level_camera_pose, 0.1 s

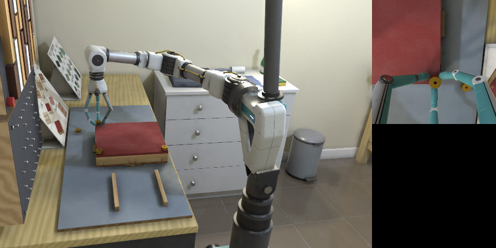R -340 702 1446, 0 100 0, -96 0 29, 26, tips 0 -18 199, 17 10 199, -19 11 199. Base. Camera 784, 3 43 90, 100 -7 0
R415675612500600500404500529026t500500500i500500500m500500500 B500500500

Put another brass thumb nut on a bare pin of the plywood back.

R415675612500600500404500529031t500496501i502501500
